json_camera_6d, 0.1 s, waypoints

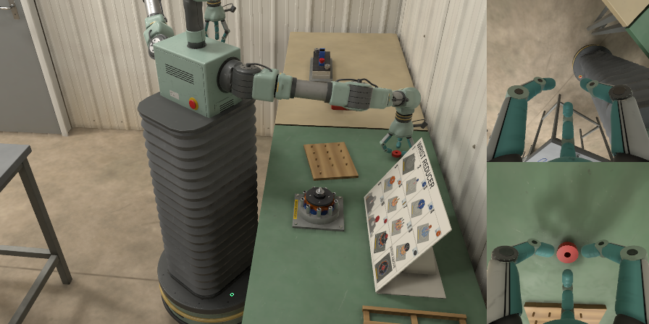R 607 -41 1862, 3 81 59, -39 55 -74, 45, tips 0 -31 133, 26 15 132, -27 15 132. L -117 -537 2057, 4 81 59, 87 27 -42, 45, tips 0 31 147, 27 -15 147, -27 -15 147. Base. Camera 1965, -4 -81 -59
{"right": {"position": [0.607, -0.041, 1.862], "rotation": [0.921, 0.202, -0.334, -0.389, 0.551, -0.738], "gripper": 0.045, "thumb": [0.000, -0.031, 0.133], "index": [0.026, 0.015, 0.132], "middle": [-0.027, 0.015, 0.132]}, "left": {"position": [-0.117, -0.537, 2.057], "rotation": [0.498, -0.525, 0.690, 0.866, 0.266, -0.423], "gripper": 0.045, "thumb": [0.000, 0.031, 0.147], "index": [0.027, -0.015, 0.147], "middle": [-0.027, -0.015, 0.147]}, "base": [0.000, 0.000, 0.000]}

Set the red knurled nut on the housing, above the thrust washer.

{"right": {"position": [0.608, -0.031, 1.869], "rotation": [0.921, 0.202, -0.334, -0.388, 0.552, -0.738], "gripper": 0.045, "thumb": [0.000, -0.031, 0.132], "index": [0.026, 0.016, 0.132], "middle": [-0.027, 0.015, 0.132]}, "left": {"position": [-0.116, -0.537, 2.057], "rotation": [0.495, -0.527, 0.691, 0.868, 0.262, -0.422], "gripper": 0.045, "thumb": [0.000, 0.031, 0.147], "index": [0.027, -0.016, 0.147], "middle": [-0.027, -0.015, 0.147]}, "base": [0.000, 0.000, 0.000]}
